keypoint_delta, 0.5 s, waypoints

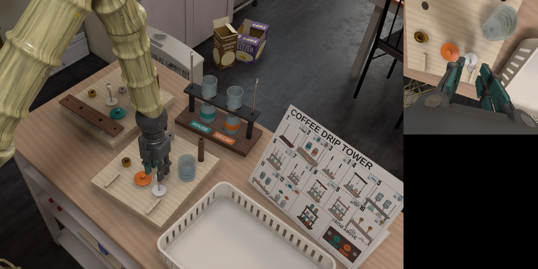R -119 1075 817, 1 100 0, 82 0 -57, 34. Base. Camera 2089, 1 75 67, 100 -2 0

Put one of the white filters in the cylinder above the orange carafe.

R500529500 B500500500
